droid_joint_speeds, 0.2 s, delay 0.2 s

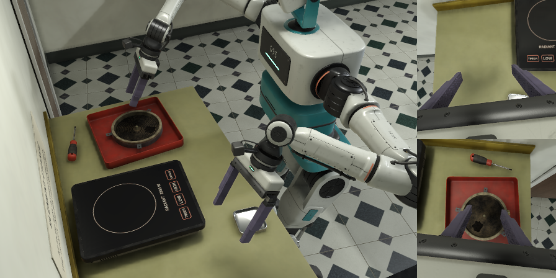R joints 113 45 -117 105 -100 63 63, 562 -220 169, 43 0 -90, 0 -100 0, 70. L joints 97 92 -85 133 -105 84 52, 410 403 212, 45 13 -88, 19 -98 -5, 120. Torso joints 362. Base. Camera 645 972 1035, -22 -71 -68, -96 29 0

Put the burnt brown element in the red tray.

done
